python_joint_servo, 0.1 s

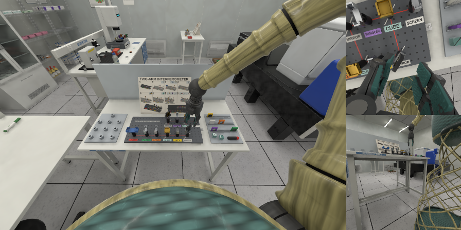R joints 144 24 22 126 -57 -39 93, 587 -179 1033, 1 0 -100, -61 -79 -1, 45. Torso joints 707. Base. Camera 131 -10 1558, 70 -8 -71, -12 -99 0
arm.servo_j([2.518, 0.424, 0.382, 2.206, -0.994, -0.677, 1.625])
arm.gripper.move(0.045)
torso.move(0.707)
base.move(0.000, 0.000, 0.000)

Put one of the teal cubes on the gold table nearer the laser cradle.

arm.servo_j([2.518, 0.483, 0.389, 2.213, -1.043, -0.721, 1.467])
